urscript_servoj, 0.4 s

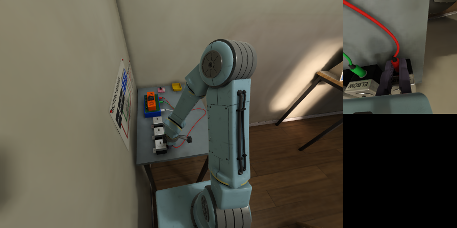R joints 6 28 27 140 -30 15 -50, 375 117 33, 0 13 -99, -100 1 0, 13. Torso joints 519. Base. Camera 20 171 658, 68 -12 -72, -18 -98 0
servoj([0.1061, 0.4949, 0.4724, 2.4464, -0.5202, 0.2599, -0.8681])
rq_move(208)
set_torso([0.519])
set_base([0.000, 0.000, 0.0000])

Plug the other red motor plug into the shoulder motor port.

servoj([0.1300, 0.4817, 0.4939, 2.4494, -0.5155, 0.2761, -0.8833])
rq_move(161)
set_base([0.000, 0.000, -0.0002])
